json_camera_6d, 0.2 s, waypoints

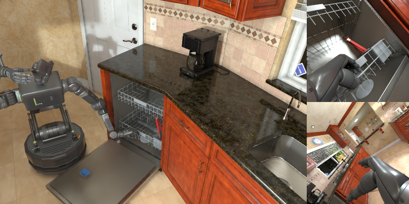R -741 -175 1478, 96 -5 28, 28 42 -86, 96, tips 15 -12 123, 21 106 124, 4 106 125, -13 107 122, -28 104 102. L -157 323 2294, 67 48 57, -69 69 22, 14, tips 15 -32 124, 21 -61 125, 4 -62 125, -13 -62 121, -26 -64 110. Camera 1667, 2 -83 -55
{"right": {"position": [-0.741, -0.175, 1.478], "rotation": [0.079, -0.905, -0.418, 0.277, 0.423, -0.863], "gripper": 0.096, "thumb": [0.015, -0.012, 0.123], "index": [0.021, 0.106, 0.124], "middle": [0.004, 0.106, 0.125], "ring": [-0.013, 0.107, 0.122], "little": [-0.028, 0.104, 0.102]}, "left": {"position": [-0.157, 0.323, 2.294], "rotation": [0.290, 0.540, -0.790, -0.686, 0.693, 0.222], "gripper": 0.014, "thumb": [0.015, -0.032, 0.124], "index": [0.021, -0.061, 0.125], "middle": [0.004, -0.062, 0.125], "ring": [-0.013, -0.062, 0.121], "little": [-0.026, -0.064, 0.110]}}

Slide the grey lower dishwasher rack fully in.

{"right": {"position": [-0.742, -0.175, 1.478], "rotation": [0.080, -0.902, -0.424, 0.277, 0.429, -0.860], "gripper": 0.096, "thumb": [0.015, -0.012, 0.123], "index": [0.021, 0.106, 0.124], "middle": [0.004, 0.106, 0.125], "ring": [-0.013, 0.107, 0.122], "little": [-0.028, 0.104, 0.102]}, "left": {"position": [-0.150, 0.316, 2.301], "rotation": [0.285, 0.541, -0.791, -0.686, 0.691, 0.226], "gripper": 0.014, "thumb": [0.015, -0.032, 0.124], "index": [0.021, -0.062, 0.125], "middle": [0.004, -0.061, 0.125], "ring": [-0.013, -0.067, 0.123], "little": [-0.035, -0.073, 0.111]}}
